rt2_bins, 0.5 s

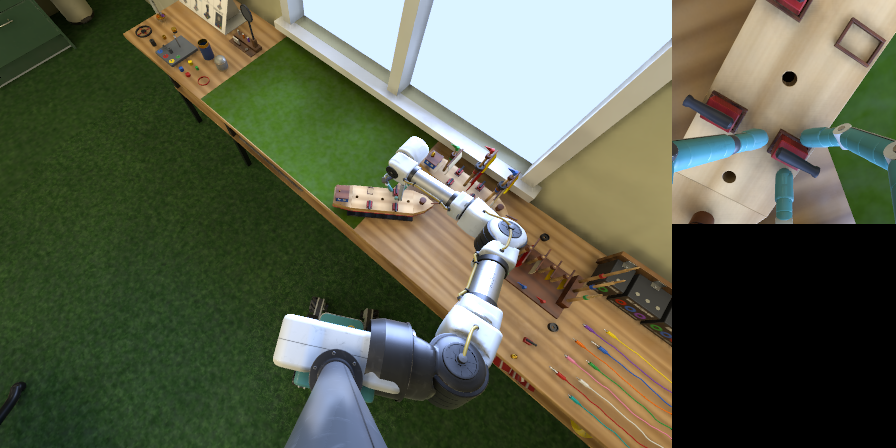R 632 -113 97, 2 0 -100, 99 13 2, 32, tips 0 -22 200, 19 11 200, -19 11 200. Base. Camera 34 5 1194, 35 8 -93, 21 -98 0

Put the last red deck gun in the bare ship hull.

0 105 99 159 128 128 128 209 128 128 128 128 128 128 128 128 128 128 128 128
